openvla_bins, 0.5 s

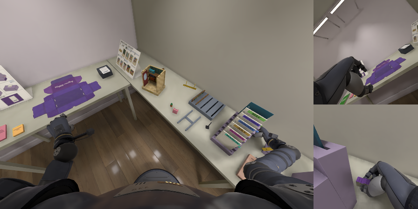R 643 189 742, -41 14 90, 62 -68 39, 6, tips 15 31 125, 15 60 126, 7 43 69, -9 40 61, -21 39 55. L -477 92 566, -45 1 89, 45 86 22, 28, tips 14 -18 124, 15 -76 126, 6 -44 74, -10 -40 66, -21 -39 60. Base. Head 0 52. Camera 723, 0 -61 -79

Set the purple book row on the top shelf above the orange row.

132 96 88 128 128 128 0 128 128 128 128 128 128 128 129 125 127 129 126 128 130 126 128 128 128 128 128 128 73 128 128 128 128 128 128 128 128 128 128 128 128 128 128 128 128 128 128 128 128
